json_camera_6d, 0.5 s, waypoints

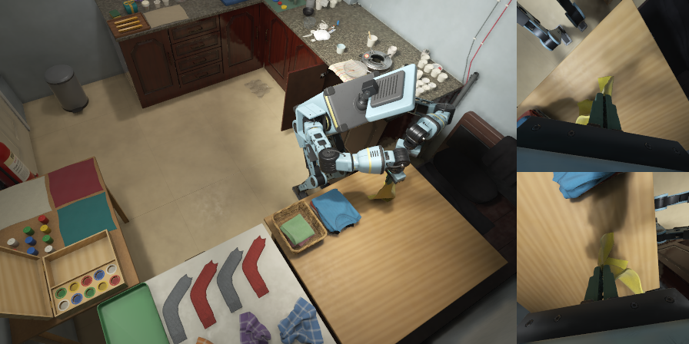R 646 46 1650, 8 52 85, -39 -77 51, 4. L 749 -67 1753, -2 56 83, 91 35 -22, 3. Base. Camera 2361, 3 -56 -83
{"right": {"position": [0.646, 0.046, 1.650], "rotation": [-0.919, 0.369, -0.138, -0.386, -0.772, 0.506], "gripper": 0.004}, "left": {"position": [0.749, -0.067, 1.753], "rotation": [0.408, -0.750, 0.521, 0.913, 0.347, -0.215], "gripper": 0.003}, "base": [0.000, 0.000, 0.000]}

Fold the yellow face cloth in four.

{"right": {"position": [0.616, -0.010, 1.649], "rotation": [-0.909, 0.363, -0.206, -0.417, -0.764, 0.492], "gripper": 0.000}, "left": {"position": [0.765, -0.101, 1.729], "rotation": [0.676, -0.602, 0.424, 0.736, 0.567, -0.369], "gripper": 0.004}, "base": [0.000, 0.000, 0.000]}
